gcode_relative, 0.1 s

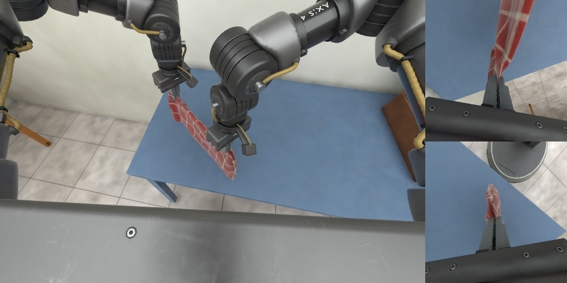R 361 -25 239, 0 0 -100, -67 74 0, 2. L 573 164 232, 12 10 -99, -67 75 -1, 2. Base. Head 3 60. Camera 117 4 695, 50 3 -87, 5 -100 0

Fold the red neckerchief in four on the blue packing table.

T1 G91 G1 X-5.2 Y6.8 Z-0.9 A0.0 B0.0 C-2.8 S0.0
T2 G91 G1 X3.5 Y-3.8 Z-0.1 A0.4 B-0.3 C-2.7 S0.0
